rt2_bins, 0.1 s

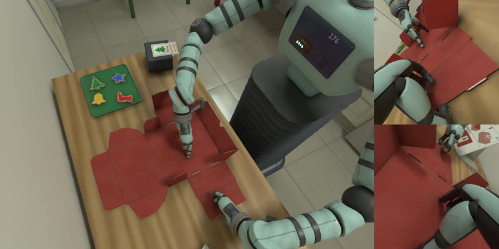R 503 5 10, 0 -1 -100, 34 94 -1, 62, tips 12 -12 102, 13 91 103, 5 36 62. L 496 256 0, 2 -12 -99, -17 98 -12, 25, tips 13 -13 90, 13 -66 91, 5 -36 62. Base. Camera 680 285 759, -25 -41 -87, -89 44 5

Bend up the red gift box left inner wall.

0 128 128 128 128 128 128 105 128 128 128 128 128 128 128 128 128 128 127 128 128 128 128 176 128 128 128 128 128 128 128 128 128 128 128 128
